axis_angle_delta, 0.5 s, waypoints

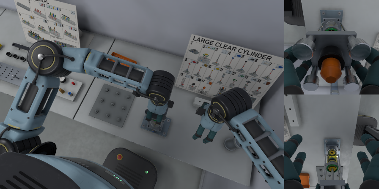R 418 -237 267, 0 0 -100, -99 -11 0, 100, tips 18 -58 131, 19 58 131, -19 58 131, -19 -58 131. L 397 -63 249, 0 0 -100, 99 11 0, 69, tips 18 42 131, 19 -43 131, -19 -43 131, -19 42 131. Base. Camera 212 -122 886, 32 21 -93, 45 -89 -5

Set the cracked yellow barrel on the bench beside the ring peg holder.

right position: 0.0 0.1 0.0; gripper: 10.0; index: 0.0 0.0 0.0; middle: 0.0 0.0 0.0; ring: 0.0 0.0 0.0
left position: -0.2 0.8 10.7; rotation: 0.91 -0.04 -0.42 0.2; gripper: 5.4; thumb: 0.0 -3.2 -0.7; index: 0.0 5.0 -1.6; middle: 0.0 5.0 -1.7; ring: 0.0 -4.8 -1.6
base: 0.0 0.0 0.0
